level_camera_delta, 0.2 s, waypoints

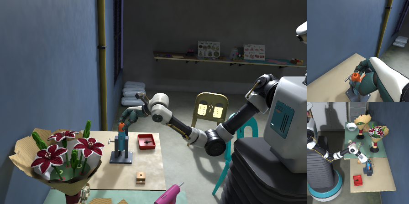R -111 509 871, -54 79 -29, -48 0 88, 21, tips 16 29 124, 25 65 125, 6 65 125, -10 43 56, -22 42 51. Base. Camera 697, 3 39 92, 100 -7 0

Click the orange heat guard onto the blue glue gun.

R500500500500500501479t501500500i500499500m500499500r500500500l500500500 B500500500
